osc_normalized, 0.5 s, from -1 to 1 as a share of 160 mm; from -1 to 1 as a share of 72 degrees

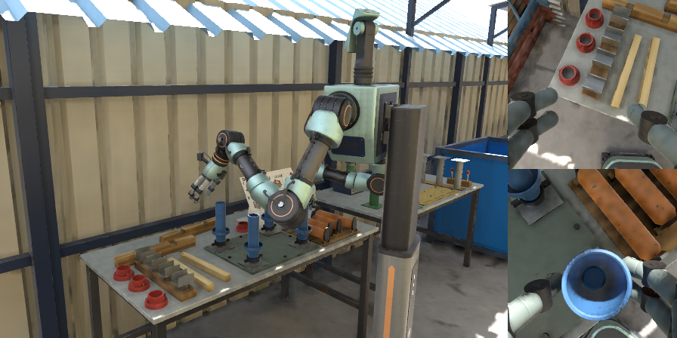R 408 -350 208, 26 -37 -89, -79 -61 2, 51, tips 0 -34 145, 12 33 147, -12 34 146. L 501 320 417, 52 0 -85, 0 -100 0, 62, tips 0 40 145, 12 -39 146, -12 -39 146. Base. Camera -375 1449 827, 50 -84 -22, -86 -51 1

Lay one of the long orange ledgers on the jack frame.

[0.044, -0.085, 0.328, 0.009, 0.004, 0.037, 0.05, 0.000, -0.031, 0.000, 0.000, 0.030, 0.000, 0.000, 0.024, 0.002, -0.002, 0.002, 0.000, 0.000, 0.000, 0.000, 0.02, 0.000, 0.000, 0.000, 0.000, 0.000, 0.000, 0.000, 0.000, 0.000, 0.000, 0.000, 0.000]
